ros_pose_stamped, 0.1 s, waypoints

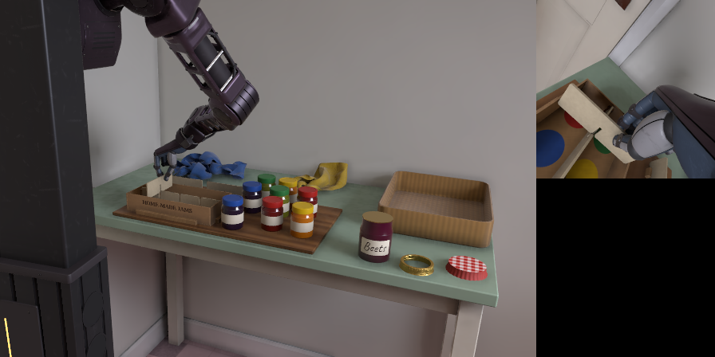R 451 12 890, -1 10 -100, 3 99 10, 0, tips 13 34 103, 19 44 106, 4 43 104, -8 32 50, -18 33 47. Base. Camera -751 -594 1315, 92 24 -30, 26 -97 3
pose: {position: {x: 0.4508, y: 0.0118, z: 0.8903}, orientation: {x: -0.013, y: -0.999, z: -0.048, w: 0.003}}
gripper: {position: 0.0000}
thumb: {thumb_x: 0.0127, thumb_y: 0.0342, thumb_z: 0.1035}
index: {index_x: 0.0192, index_y: 0.0445, index_z: 0.1056}
middle: {middle_x: 0.0043, middle_y: 0.0434, middle_z: 0.1042}
ring: {ring_x: -0.0078, ring_y: 0.0320, ring_z: 0.0496}
little: {little_x: -0.0176, little_y: 0.0335, little_z: 0.0474}
base: {forward: 0.0000, left: 0.0000, turn_left: 0.000}

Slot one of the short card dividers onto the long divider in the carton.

pose: {position: {x: 0.4506, y: 0.0122, z: 0.8837}, orientation: {x: -0.013, y: -0.999, z: -0.048, w: 0.003}}
thumb: {thumb_x: 0.0161, thumb_y: 0.0592, thumb_z: 0.0904}
index: {index_x: 0.0166, index_y: 0.0318, index_z: 0.0998}
middle: {middle_x: 0.0042, middle_y: 0.0317, middle_z: 0.0974}
ring: {ring_x: -0.0080, ring_y: 0.0320, ring_z: 0.0498}
little: {little_x: -0.0172, little_y: 0.0335, little_z: 0.0475}
base: {forward: 0.0003, left: 0.0002, turn_left: 0.000}
